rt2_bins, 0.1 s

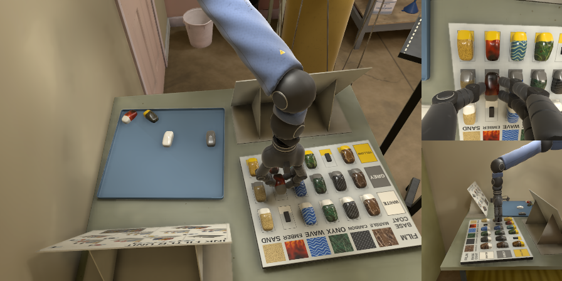R 872 -355 72, -1 5 -100, -5 100 5, 22, tips 0 -22 176, 15 22 178, -15 23 177. Base. Camera 1343 -518 886, -61 -4 -79, 2 100 -6

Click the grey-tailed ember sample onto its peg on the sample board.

0 129 129 126 129 127 129 242 128 128 128 128 128 128 128 128 128 128 128 128
